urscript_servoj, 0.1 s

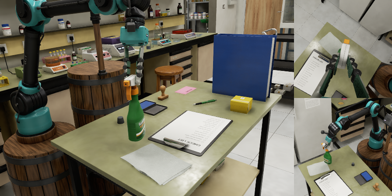R joints -103 22 87 -19 87 80, 138 640 272, 31 13 -94, 40 -91 0, 23. Camera 696 1206 494, -69 -63 -35, -66 75 -6
servoj([-1.8015, 0.3852, 1.5181, -0.3395, 1.5104, 1.3951])
rq_move(204)

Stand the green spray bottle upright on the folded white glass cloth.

servoj([-1.7716, 0.4974, 1.4685, -0.3425, 1.4950, 1.3672])
rq_move(255)
